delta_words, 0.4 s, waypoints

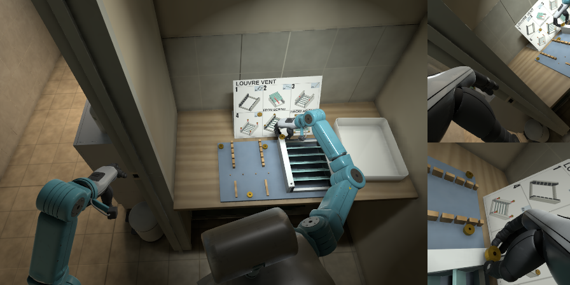R 284 1121 811, 0 100 0, -79 0 61, 25, tips 15 27 124, 21 67 125, 4 66 124. L -290 707 332, 0 100 0, -8 0 -100, 96, tips 15 12 123, 21 -106 124, 4 -106 125. Base. Camera 1216, -3 82 57, 100 4 0

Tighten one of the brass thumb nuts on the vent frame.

R away 1 ccw 35 close 3t501503499i500498500m500501501 L right 0 B500500500
